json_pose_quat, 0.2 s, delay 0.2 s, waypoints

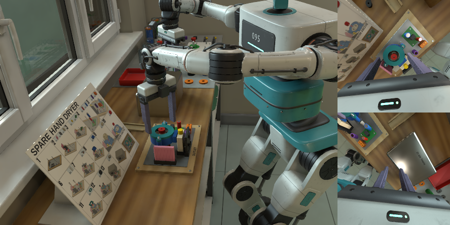R 330 -341 211, 0 0 -100, 26 -96 0, 40. L 475 -59 127, 0 0 -100, -92 -38 0, 98. Base. Camera 712 955 764, -22 -84 -50, -95 30 -8
{"right": {"position": [0.330, -0.341, 0.211], "rotation": [0.000, 0.991, 0.133, 0.000], "gripper": 0.040}, "left": {"position": [0.475, -0.059, 0.127], "rotation": [0.001, -0.831, 0.556, -0.001], "gripper": 0.098}, "base": [0.000, 0.000, 0.000]}

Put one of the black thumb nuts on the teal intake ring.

{"left": {"position": [0.474, -0.059, 0.139], "rotation": [-0.004, -0.831, 0.556, -0.003]}}
